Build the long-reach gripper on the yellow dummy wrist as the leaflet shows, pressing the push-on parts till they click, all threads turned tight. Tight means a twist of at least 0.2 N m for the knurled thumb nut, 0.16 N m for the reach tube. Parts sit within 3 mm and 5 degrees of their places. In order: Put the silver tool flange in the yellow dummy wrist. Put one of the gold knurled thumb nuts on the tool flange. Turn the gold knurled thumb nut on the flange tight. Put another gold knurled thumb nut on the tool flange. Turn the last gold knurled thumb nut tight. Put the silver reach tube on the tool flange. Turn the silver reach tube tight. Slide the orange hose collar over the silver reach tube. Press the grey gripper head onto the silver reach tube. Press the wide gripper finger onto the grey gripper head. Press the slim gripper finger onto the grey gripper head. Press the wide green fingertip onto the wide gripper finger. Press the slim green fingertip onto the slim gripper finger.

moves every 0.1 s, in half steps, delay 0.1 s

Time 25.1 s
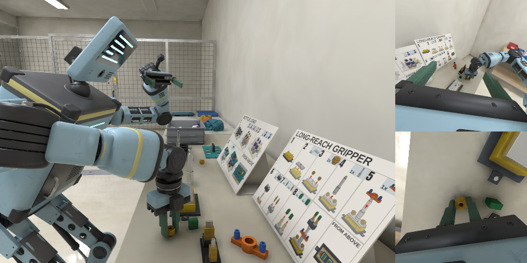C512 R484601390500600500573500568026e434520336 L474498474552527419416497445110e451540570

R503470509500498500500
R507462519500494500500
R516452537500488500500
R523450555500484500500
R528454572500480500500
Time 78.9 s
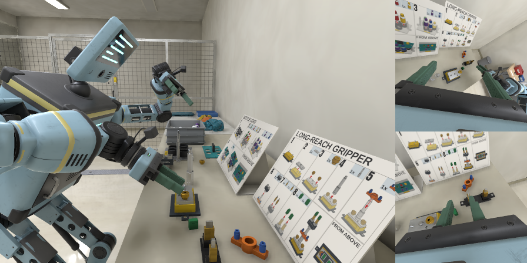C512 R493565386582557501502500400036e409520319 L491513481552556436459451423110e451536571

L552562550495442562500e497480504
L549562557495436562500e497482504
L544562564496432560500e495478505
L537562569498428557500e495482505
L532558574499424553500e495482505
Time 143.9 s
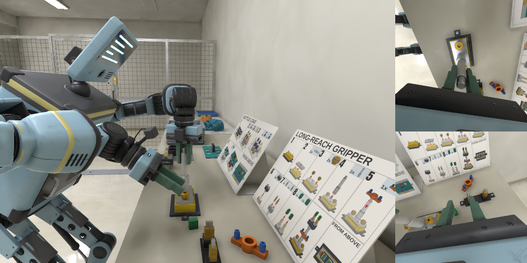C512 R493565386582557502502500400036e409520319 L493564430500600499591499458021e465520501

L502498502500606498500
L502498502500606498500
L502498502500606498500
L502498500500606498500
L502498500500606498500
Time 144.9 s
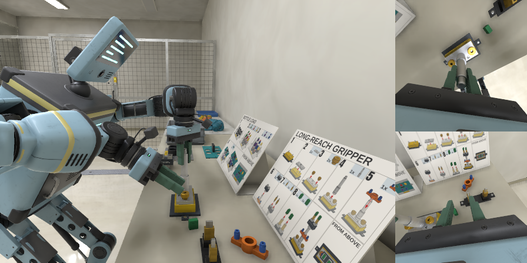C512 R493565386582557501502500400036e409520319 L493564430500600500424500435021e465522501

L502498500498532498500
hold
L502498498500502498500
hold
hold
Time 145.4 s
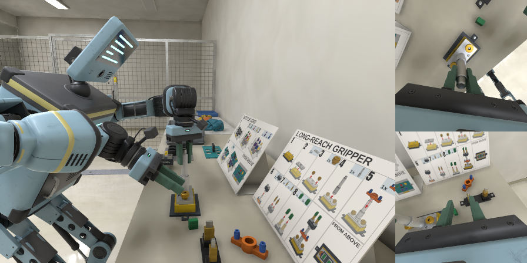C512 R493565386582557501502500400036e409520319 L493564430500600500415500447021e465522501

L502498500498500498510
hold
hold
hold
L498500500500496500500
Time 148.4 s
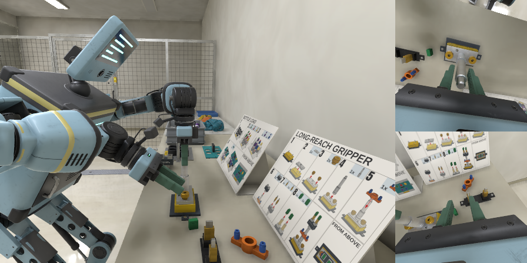C512 R493565386582557501502500400036e409519319 L493564430501600499473501596031e464515501

L500500500500394500500
L500500500498394500500
L500500500498398502500
L500500500500416502500
L500500500500438500500
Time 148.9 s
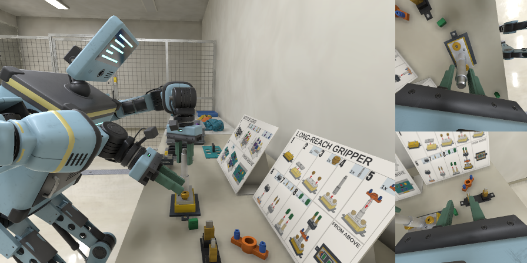C512 R493565386582557502502500400036e409519319 L493564430501600499409501542031e464514502

L498500500500468500500
L500498502500490500500
hold
L500500500500500500469
hold
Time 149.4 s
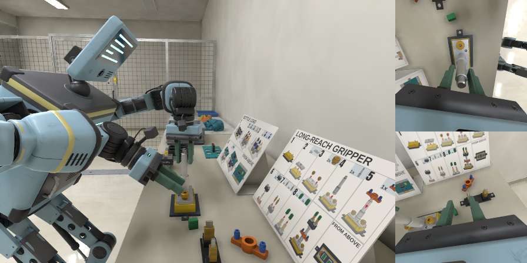C512 R493565386582557501502500400036e409519319 L493564430501600499403501523029e464513501

hold
hold
L500500500500504500500
L500500500500522500500
L500500500500546500500
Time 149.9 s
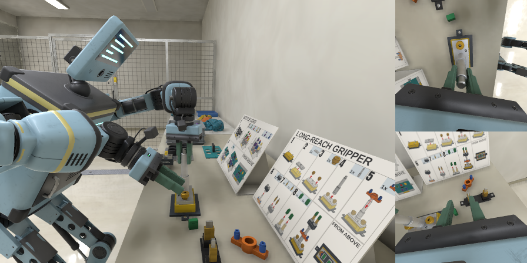C512 R493565386582557501502500400036e409519319 L493564430501600499404501529021e464513501

L500500500500572500500
L500500500500594500500
L500500500500604498500
L500500500500606498500
L500500500500606498500
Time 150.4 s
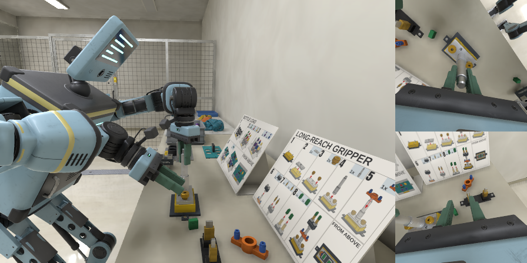C512 R493565386582557501502500400036e409519319 L493564430501600499448501586021e464515501

L500500500500606498500
L500500500500606498500
L500500500500606498500
L500500500500606498500
L500500502498606498500
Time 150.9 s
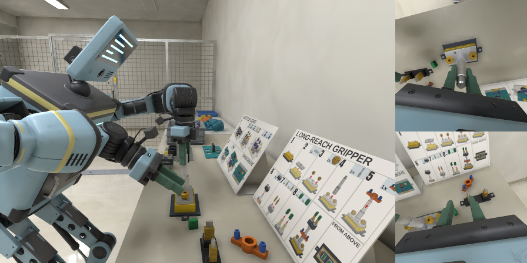C512 R493565386582557501502500400036e409519319 L493564430500600499542500591021e464517501

L500500502498606498500
L500500502500606498500
L500500502500606498500
L500500502500606498500
L500500502500606498500
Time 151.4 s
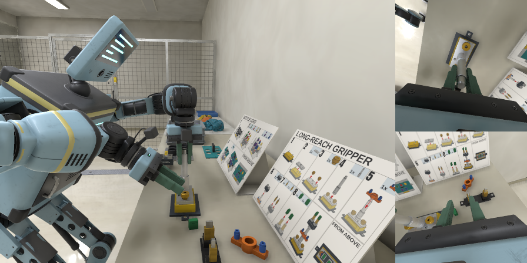C512 R493565386582557502502500400036e409519319 L493564430500600499600500506021e465519501

L502500502500608498500
L502500502500608498500
L502500502500606498500
L502500502500606498500
L502500502500606498500
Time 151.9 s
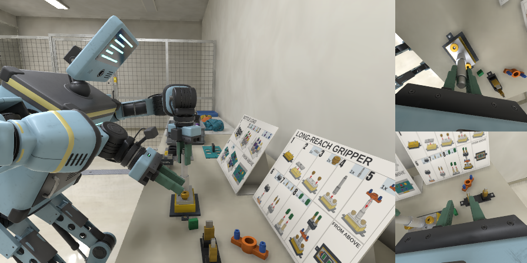C512 R493565386582557502502500400036e409519319 L493564430500600500567499426021e465521501

L502500502500606498500
L502500500500606498500
L502500500500606498500
L502500500498606498500
L502500500498606498500
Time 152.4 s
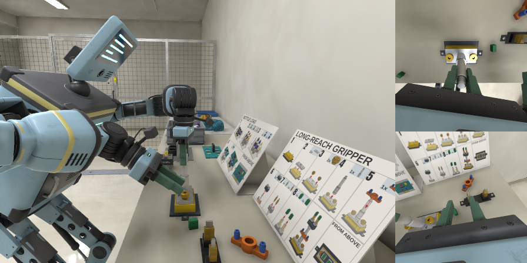C512 R493565386582557502502500400036e409519319 L493564430500600500466500406021e465522501

L502500500500602498500
L502500500500584498500
L502500500498560498500
L502500498498534498500
hold
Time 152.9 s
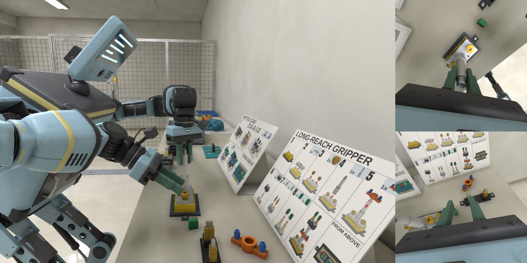C512 R493565386582557502502500400036e409519319 L493564430500600500415500447021e465522501

hold
hold
L502500500500498500510
hold
hold
L500500498498500498500
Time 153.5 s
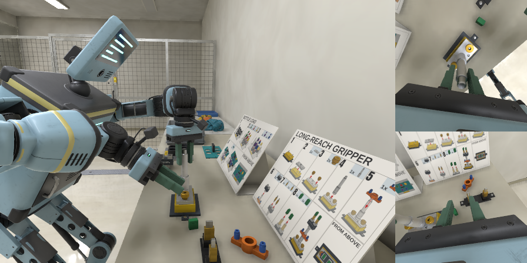C512 R493565386582557501502500400036e409519319 L493564430500600500415500447031e465522501

L498500498498488498500
L500500500500468500500
L500500500500442502500
L500500500500416502500
L500500500500400500500e500490502
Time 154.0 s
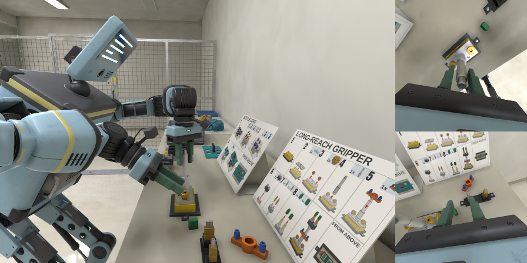C512 R493565386582557501502500400036e409519319 L493564430501600499430500429031e465522501

L500500500500394500500
L500500500500394500500
L500498500498394502500
L498500500498394502500
L500500500500394500500
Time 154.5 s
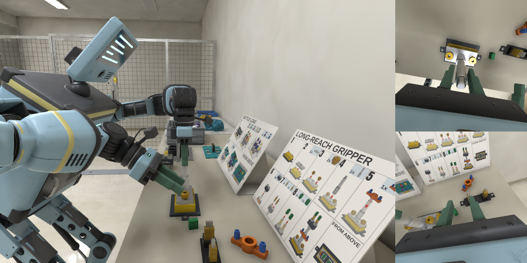C512 R493565386582557501502500400036e409520319 L493564430501600499518499402031e465521501

L500500500500394500500
L500500500500394502500
L500500502500394502500
L500500500500394500500
L500500500500394500500
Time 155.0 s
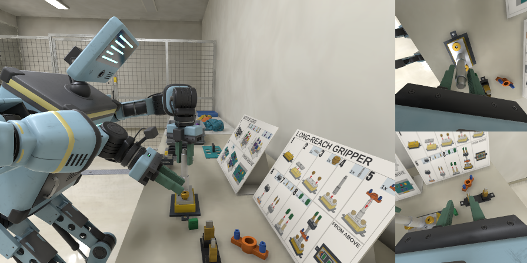C512 R493565386582557501502500400036e409520319 L493564430500600499592499460031e465520501

L500500500500394500500
L500500500498394500500
L500500500498394500500
L500500500500394500500
L500500500500394502500
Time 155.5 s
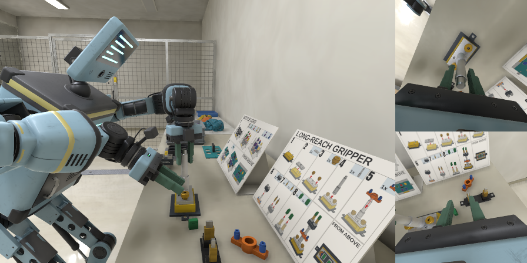C512 R493565386582557501502500400036e409520319 L493564430501600499584500554031e465519502

L500500498500394502500e496486499
L500500500500394500500
L500500500500394500500
L500500500500394500500
L500500500500394500500
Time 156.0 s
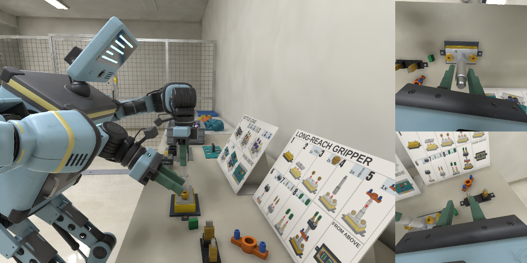C512 R493565386582557501502500400036e409520319 L493564430501600499502501600031e464516501

L500500500500394500500
L500500500498394502500
L500500500498394502500
L500500502500406500500
L500500500500426500500
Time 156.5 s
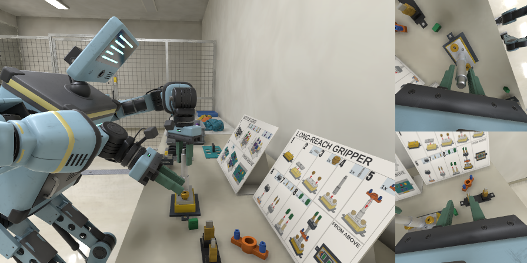C512 R493565386582557501502500400036e409520319 L493564430501600499413502549031e464513502

L500500500500452500500
L500500500
L500500500500496500500
hold
L500500500500500500469
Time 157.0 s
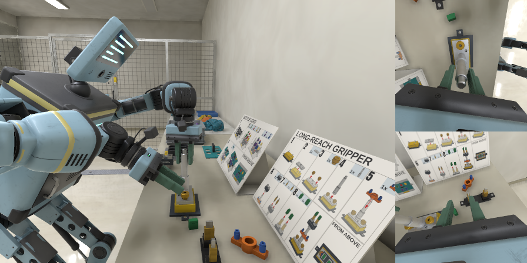C512 R493565386582557501502500400036e409520319 L493564430501600499403502522031e463513501

hold
hold
hold
L500500500500512500500
L500500500500534500500
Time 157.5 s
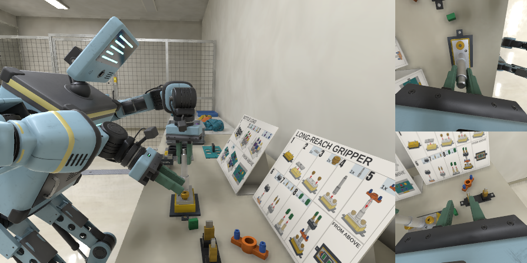C512 R493565386582557501502500400036e409520319 L493564430501600499403501523021e463513501

L500500500500560500500
L500500500500584500500
L500500500500600498500
L500500500500606498500
L500500500500606498500
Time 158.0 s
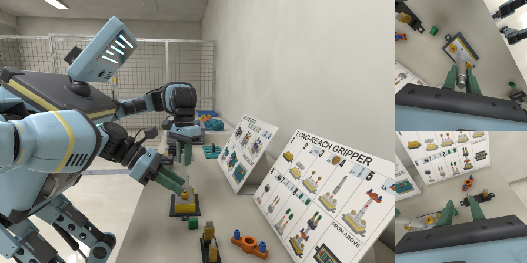C512 R494565386582557501502500400036e409520319 L493564430501600499448501586021e464515501

L500500500500606498500
L500500500500606498500
L500500500500606498500
L500500500500606498500
L500500500500606498500
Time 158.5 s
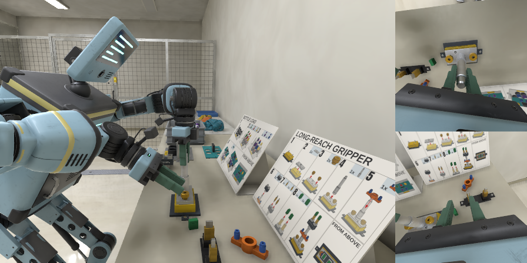C512 R493565386582557501502500400036e409520319 L493564430500600499533501594021e464517501

L500500502498606498500
L500500502498606498500
L500500502500606498500
L500500502500606498500
L500500502500606498500
